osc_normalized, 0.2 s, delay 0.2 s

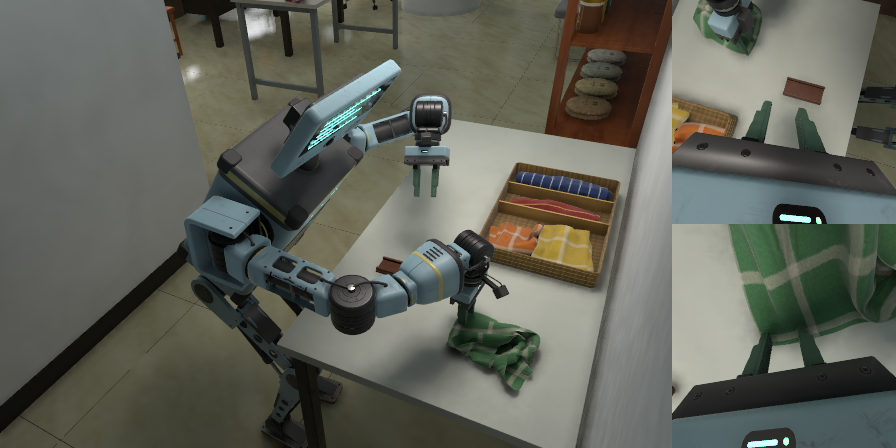R 592 -34 813, 0 0 -100, -11 -99 0, 36. L 404 166 1004, 18 -56 -81, -98 -10 -15, 35. Base. Camera 811 -992 1825, -41 69 -60, 88 47 -7

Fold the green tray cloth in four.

[0.000, 0.000, 0.000, 0.000, 0.000, 0.000, 0.47, 0.000, 0.000, 0.000, 0.000, 0.000, 0.000, 0.37, 0.000, 0.000, 0.000]
